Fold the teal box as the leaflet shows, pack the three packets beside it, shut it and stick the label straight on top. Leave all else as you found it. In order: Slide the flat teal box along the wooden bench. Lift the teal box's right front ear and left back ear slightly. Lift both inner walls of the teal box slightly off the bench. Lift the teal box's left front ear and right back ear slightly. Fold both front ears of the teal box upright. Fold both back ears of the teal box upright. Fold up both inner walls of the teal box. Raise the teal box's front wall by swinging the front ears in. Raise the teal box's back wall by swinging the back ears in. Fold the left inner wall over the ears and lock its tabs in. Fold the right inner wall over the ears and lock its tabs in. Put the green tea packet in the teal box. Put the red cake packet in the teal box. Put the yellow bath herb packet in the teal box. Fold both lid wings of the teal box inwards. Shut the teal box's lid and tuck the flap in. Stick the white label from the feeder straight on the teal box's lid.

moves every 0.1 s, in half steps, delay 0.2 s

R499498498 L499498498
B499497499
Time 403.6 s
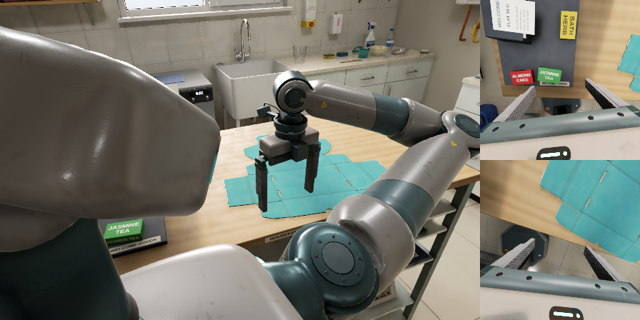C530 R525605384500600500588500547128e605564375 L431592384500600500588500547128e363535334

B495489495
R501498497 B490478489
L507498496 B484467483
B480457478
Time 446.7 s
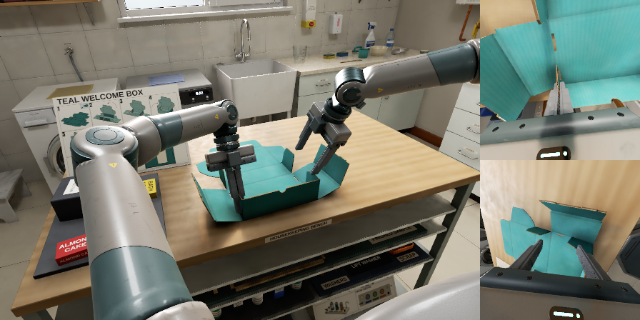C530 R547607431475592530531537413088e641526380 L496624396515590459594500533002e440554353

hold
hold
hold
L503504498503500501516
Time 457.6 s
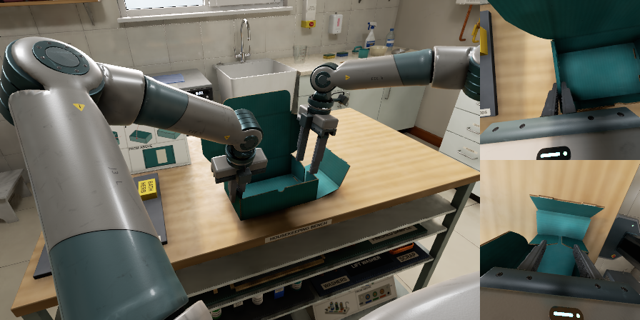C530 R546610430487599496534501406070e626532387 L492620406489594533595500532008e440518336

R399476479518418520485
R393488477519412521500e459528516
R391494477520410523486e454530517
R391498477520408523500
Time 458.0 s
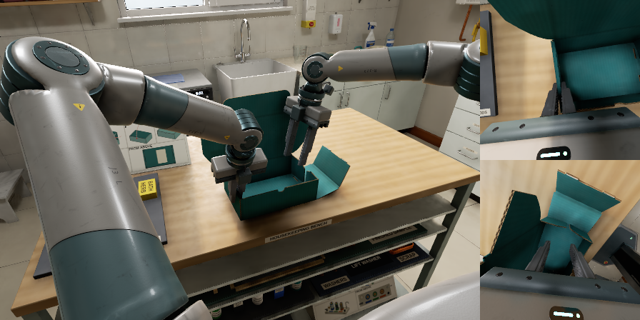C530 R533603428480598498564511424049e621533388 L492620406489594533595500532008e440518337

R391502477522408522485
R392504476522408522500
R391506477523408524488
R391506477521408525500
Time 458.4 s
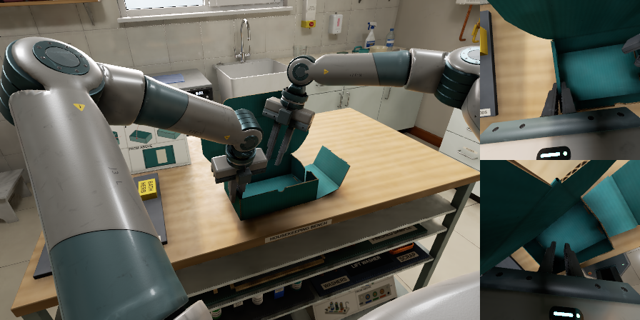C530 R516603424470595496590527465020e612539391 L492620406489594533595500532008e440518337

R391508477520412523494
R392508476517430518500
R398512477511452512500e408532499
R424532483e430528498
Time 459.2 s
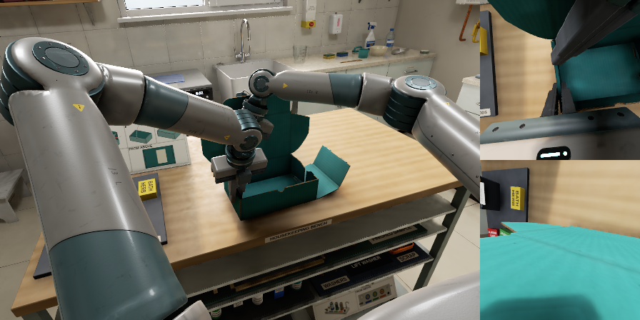C530 R487609418460591486586542529000e592551394 L492620406489594533595500532008e440518337

hold
hold
R502530499
R502540499 L500516500
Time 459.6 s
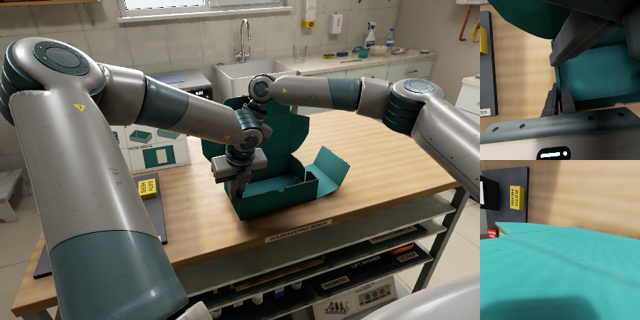C530 R487609418459590486586543529000e593552394 L492620406489594533595500532008e440518337

R502550499501500497500 L502524499
R502560499 L503534501
L503534501
R502562499
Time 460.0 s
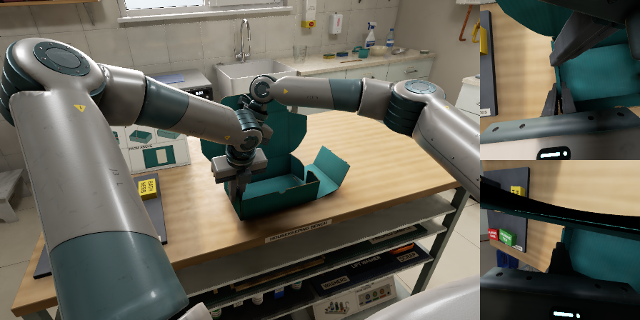C530 R487609418458590487585544529000e593553394 L492620406489594533595500532009e440519337

L503534501497500499500
hold
hold
hold
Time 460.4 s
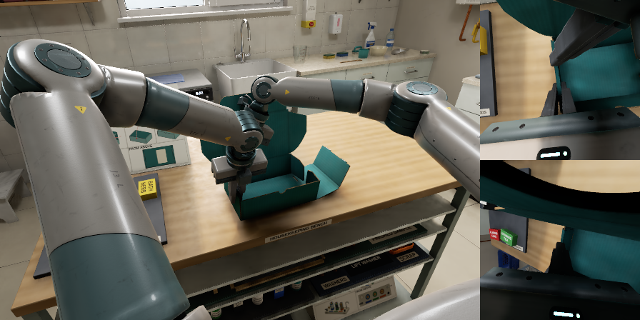C530 R487609418457589487584545529000e594553394 L492620406488594533595500532009e440519338

hold
R500560500
hold
hold
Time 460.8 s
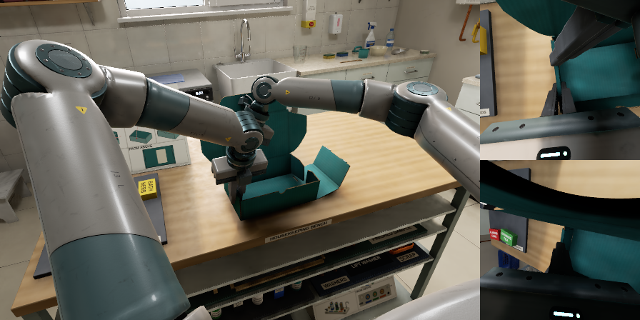C530 R487609418457589487584545529000e594554394 L492621406488594533595500532009e440519338

R500560500
R500562500 L503530501
L503538501
L503546501
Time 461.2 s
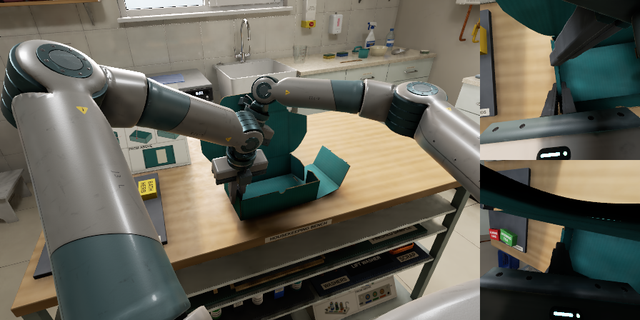C530 R487609418457589487584545529000e594554394 L492621406488594533595500532009e441519338

R500562500 L503546501
L503544501
L503540501496500497504
L503536501498500497492
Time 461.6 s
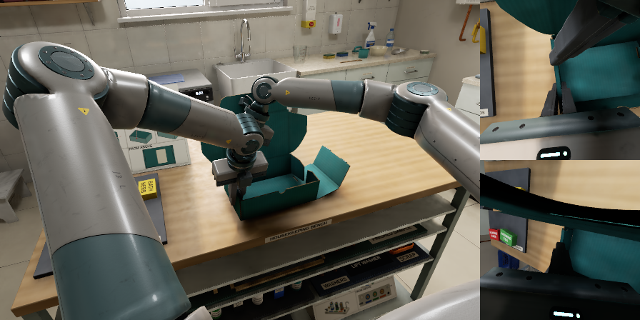C530 R488610418457589487584545529000e594554394 L492622405488594533595501532010e441520338

hold
hold
L502530503499500498504
hold
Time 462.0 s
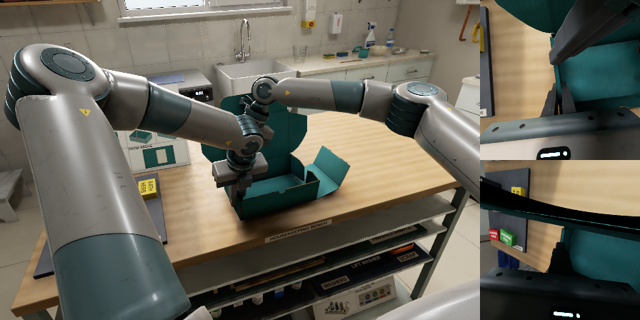C530 R488610418457589487585545529000e594554394 L492623405488594533595500532009e440520339

hold
hold
hold
hold
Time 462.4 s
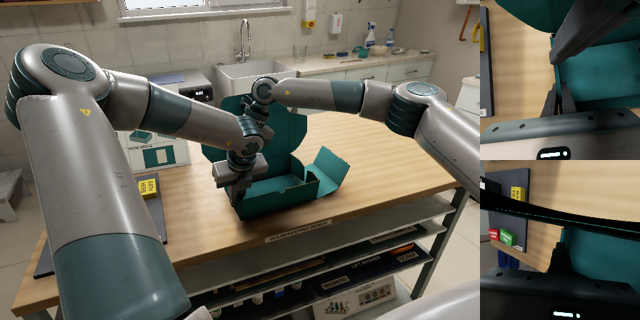C530 R488610418457589487585545529000e594554394 L492623405488594533595500533009e441521339

hold
hold
hold
hold
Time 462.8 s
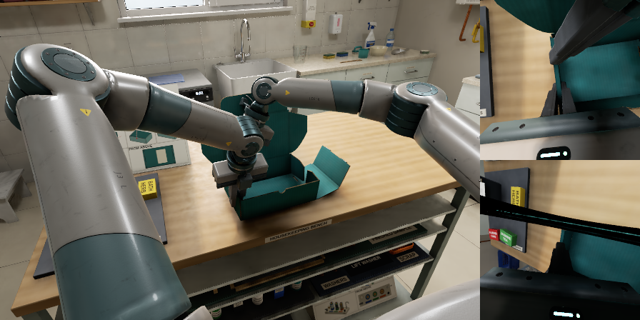C530 R488610418457589487585545529000e594554394 L492623405488594533595500532009e441520339

hold
R519512501503502496500 L503514501
R542468502504504500510 L503500501
R584438506508506502508e601452496 L503498501
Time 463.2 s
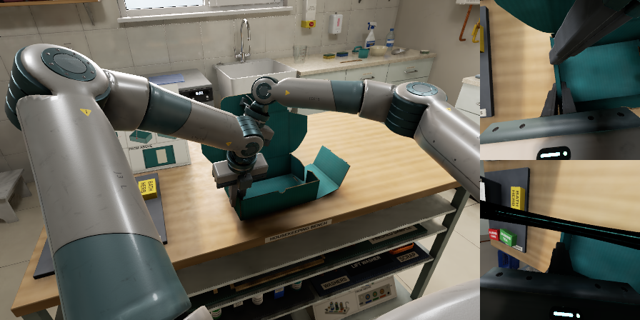C530 R488610418457589487585545529000e594554394 L492623405488593533595500532009e441520339

R623416511509506509513e640448492
R647404509511506512500
R659422509510506513507
R663436512509508511500
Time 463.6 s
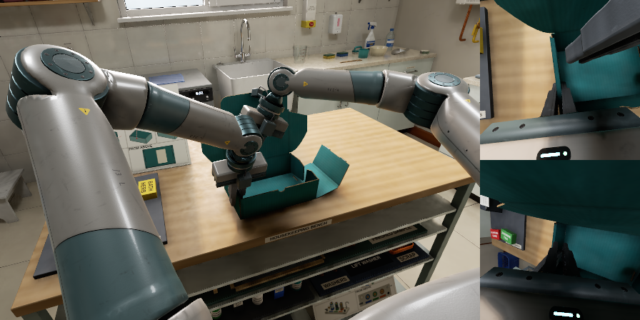C530 R503600420454588492584547528013e613547393 L493623406489594533595500532009e440520338

R664448518507508512506
R664460523507508512500e657510458
R667474528507506512507
R667490532509506511500
